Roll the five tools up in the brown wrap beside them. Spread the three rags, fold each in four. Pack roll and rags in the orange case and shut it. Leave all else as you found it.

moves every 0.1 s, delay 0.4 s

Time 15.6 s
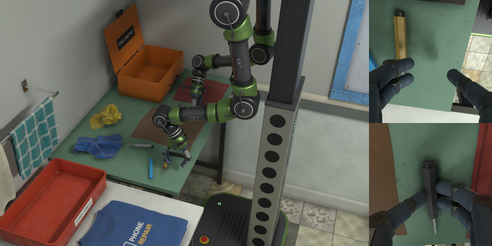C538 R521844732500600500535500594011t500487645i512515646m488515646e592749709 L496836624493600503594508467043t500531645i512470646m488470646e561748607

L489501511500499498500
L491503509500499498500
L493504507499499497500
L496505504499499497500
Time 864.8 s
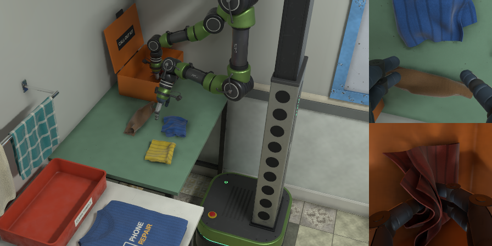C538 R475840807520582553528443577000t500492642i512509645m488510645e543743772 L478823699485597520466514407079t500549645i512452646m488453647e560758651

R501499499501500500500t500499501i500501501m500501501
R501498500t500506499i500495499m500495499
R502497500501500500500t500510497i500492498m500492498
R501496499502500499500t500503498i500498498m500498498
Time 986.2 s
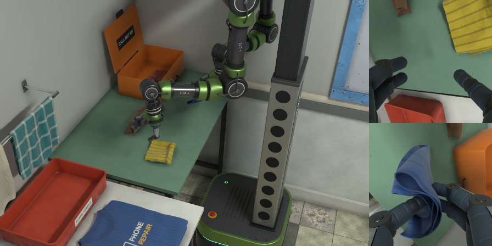C538 R528804721451578539441438551000t500492642i512509645m488508645e604756771 L463810641464588530568547443061t500540646i512461647m488461647e554758655

R484481533500514505500
R483482534500514504500
R483484535500514504500
R482485536500514504500
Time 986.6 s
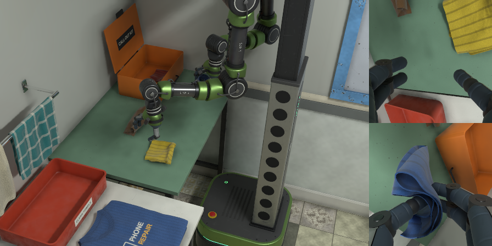C538 R523797730454577545450436558000t500492642i512509645m488508645e605756769 L463810641464588530568547443061t500540646i512461647m488461647e554758655

R481488535499514505500
R481490535499515505500
R480493534499515504500
R480495534498515504500
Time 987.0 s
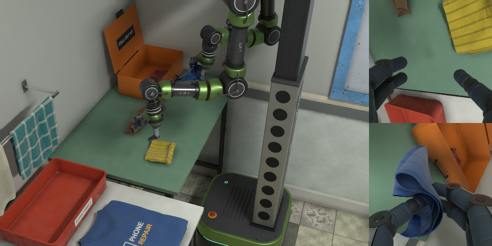C538 R516790744460575553466434567000t500492642i512509645m488508645e606756766 L463810641464588530568547443061t500540646i512461647m488461647e554758655

R479496534498515504500
R479497535497515504500i500488495
R479497535497515504500
R479498535497515504500
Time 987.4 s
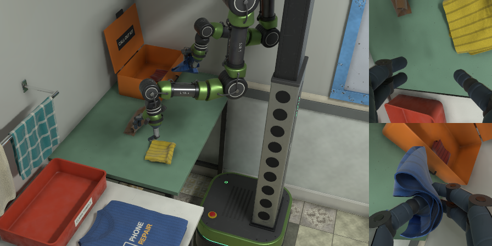C538 R510787755465574558480434572000t500492642i512509645m488508645e604757763 L463810641464588530568547443061t500540646i512461647m488461647e554758655

R478498534496515504500
R478498533496515504500
R477498531496514504500
R476498529496514503500
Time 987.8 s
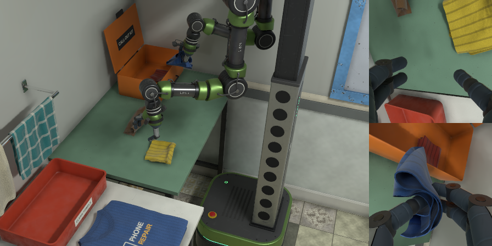C538 R502786767473575561497436577000t500492642i512509645m488508645e599758760 L463810641464588530568547443061t500540646i512461647m488461647e554758655

R475499526495513502500
R473499523495513502500
R471502521495513502500
R469505520495513501500
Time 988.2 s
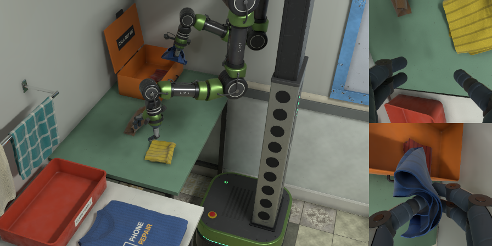C538 R494786779481577561514440579000t500492642i512509645m488508645e590758759 L463810641464588530568547443061t500540646i512461647m488461647e555758655

R468510519495512501500
R470512517495510500500
R475514514496508500500
R482515511497505499500
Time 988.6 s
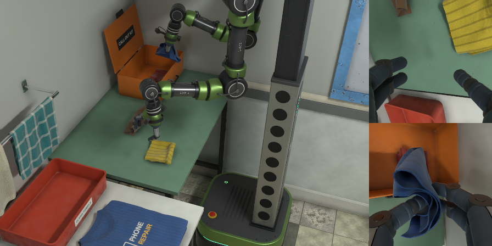C538 R485786788489580559528445579000t500492642i512509645m488508645e578757760 L463810641464588530568547443061t500540646i512461647m488461647e555758655

R489518508497503498500
R494520505496501497500
R497523504496500496500
R498525503496499495500
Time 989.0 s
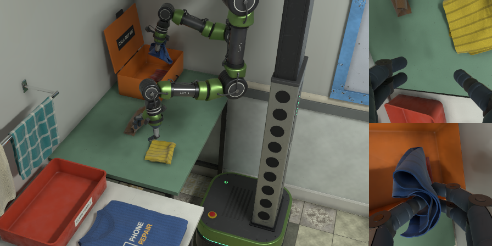C538 R474790794497583555539450577000t500492642i512509645m488508645e566754763 L463810641464588530568547443061t500540646i512461647m488461647e555758655

R499527502495499493500
R500526501495500493500
R500518501497500495500
hold
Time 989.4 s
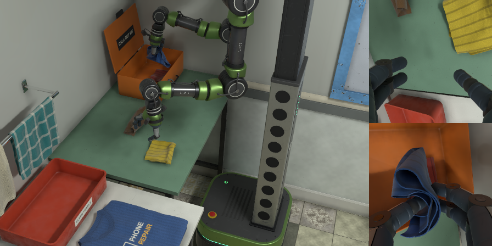C538 R471799797503586551539452579000t500492642i512509645m488508645e560752765 L463810641464588530568547443061t500540646i512461647m488461647e555758655

hold
hold
hold
hold
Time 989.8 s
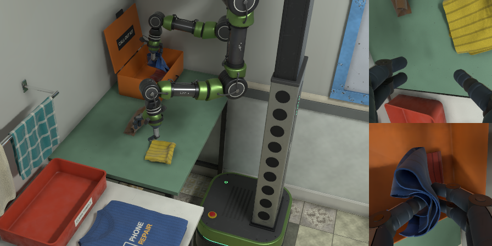C538 R470807797509588547535453581000t500492642i512509645m488508645e556750767 L463810641464588530568547443061t500540646i512461647m488461647e555758655

hold
R501503501499501500500
R501506502499502499500
R501509502499503499500
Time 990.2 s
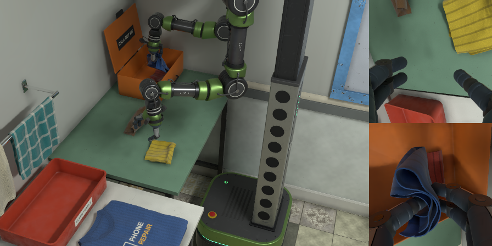C538 R470807797509588547534453581000t500492642i512509645m488508645e556750767 L463810641464588530568547443061t500540646i512461647m488461647e555758655

R501511502499503499500
R501512501498503499500
R501512501498503499500
R501512501
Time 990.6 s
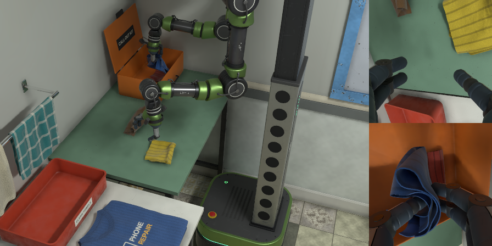C538 R470809797510588546535453581000t500492642i512509645m488508645e555750767 L463810641464588530568547443061t500540646i512461647m488461647e555758655

R501512501499502499500
R501513500499501499500
R501513500499501499500
R500513498499500499500
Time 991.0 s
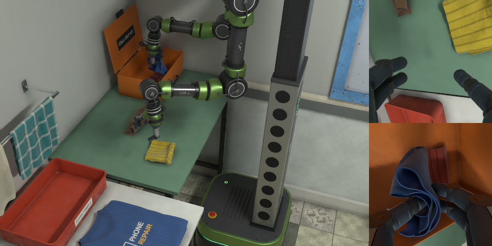C538 R470814798514589544538454581000t500492642i512509645m488508645e553749768 L463810641464588530568547443061t500540646i512461647m488461647e555758655

R499512497
R498512494499500500500
R497512493498499500500
R497512491
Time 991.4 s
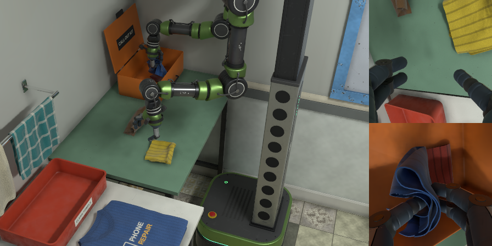C538 R470818798515589543538455581000t500492642i512509645m488508645e552748768 L463810641464588530568547443061t500540646i512461647m488461647e555758655

R497512491
R497511491499499500500
R497510492499499500500
R498510492499498500500
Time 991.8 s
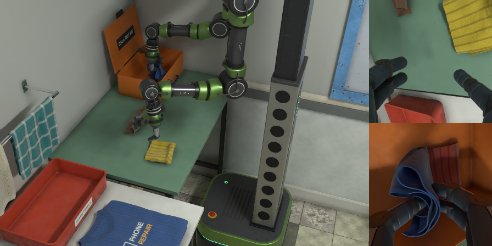C538 R469823795516590541537456582000t500492642i512509645m488508645e549747768 L463810641464588530568547443061t500540646i512461647m488461647e555758655

R498510493
R498509493499498499500
R497508493
R498507493498499500500
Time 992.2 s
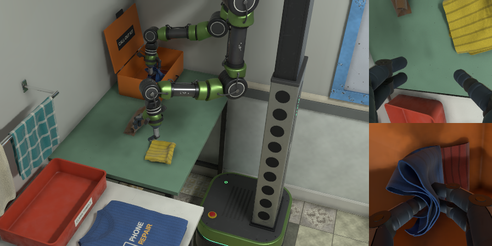C538 R468827793516590541536456582000t500492642i512509645m488508645e547746768 L463810641464588530568547443061t500540646i512461647m488461647e555758655

R499507494498499500500
hold
R500501499500499500500
hold
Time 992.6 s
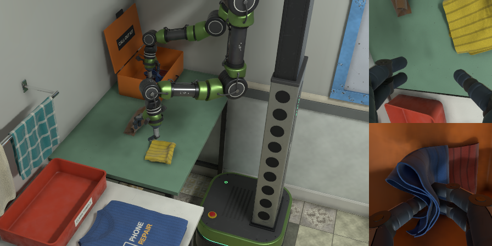C538 R466830790516590540534457584000t500492642i512509645m488508645e544744768 L463810641464588530568547443061t500540646i512461647m488461647e555758655

hold
hold
hold
hold
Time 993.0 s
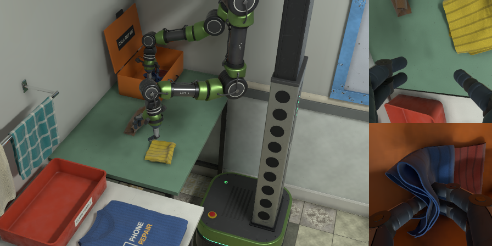C538 R466832789515591539533458584000t500492642i512509645m488508645e543743768 L463810641464588530568547443061t500540646i512461647m488461647e555758655

hold
R500501498
R499503497
R498504495500499500500
R499505494
R498506494499499501500
R498506494499499501500
